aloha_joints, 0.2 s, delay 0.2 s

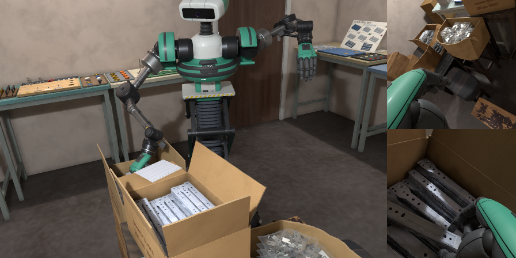R joints 41 45 -58 82 17 -67 103, 560 -323 737, 14 13 -98, 57 -82 -2, 16, tips 15 25 124, 15 68 125, 7 44 66, -10 41 58, -22 41 52. L joints 71 128 -54 134 112 -56 1, 321 398 1109, -1 0 -100, -98 17 1, 96, tips 15 12 123, 21 -106 124, 4 -106 125, -13 -107 122, -28 -104 102. Torso joints 281. Base. Camera 1707 -121 1483, -92 2 -40, 4 100 -5
[1.245, 2.231, -0.934, 2.335, 1.947, -0.972, 0.023, 1.00, 0.015, 0.012, 0.123, 0.021, -0.106, 0.124, 0.004, -0.106, 0.125, -0.013, -0.107, 0.122, -0.028, -0.104, 0.102, 0.712, 0.782, -1.011, 1.427, 0.305, -1.172, 1.790, 0.17, 0.015, 0.025, 0.124, 0.015, 0.068, 0.125, 0.007, 0.044, 0.066, -0.010, 0.041, 0.058, -0.022, 0.041, 0.052, 0.281, 0.000, 0.000, 0.000]

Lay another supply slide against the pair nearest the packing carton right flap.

[1.245, 2.231, -0.934, 2.335, 1.947, -0.972, 0.023, 1.00, 0.015, 0.012, 0.123, 0.021, -0.106, 0.124, 0.004, -0.106, 0.125, -0.013, -0.107, 0.122, -0.028, -0.104, 0.102, 0.704, 0.789, -1.008, 1.429, 0.309, -1.149, 1.789, 0.17, 0.015, 0.025, 0.124, 0.015, 0.069, 0.125, 0.007, 0.044, 0.073, -0.010, 0.041, 0.065, -0.021, 0.039, 0.058, 0.281, 0.000, 0.000, 0.000]
